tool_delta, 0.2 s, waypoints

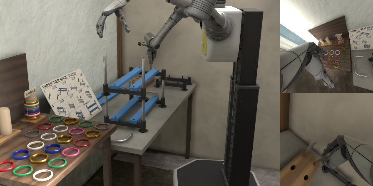R 89 642 2804, 0 100 0, 24 0 97, 7, tips 16 37 134, 26 60 135, 7 61 135, -11 46 61. L -113 228 1588, 14 99 4, 96 -14 24, 104, tips 9 10 133, 25 -112 135, 6 -113 135, -11 -113 131. Base. Camera 809, 0 31 95, 100 0 0

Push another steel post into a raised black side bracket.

R502482494500500499493t500510497i498495498m500493497r500500500 L500500500500500500500
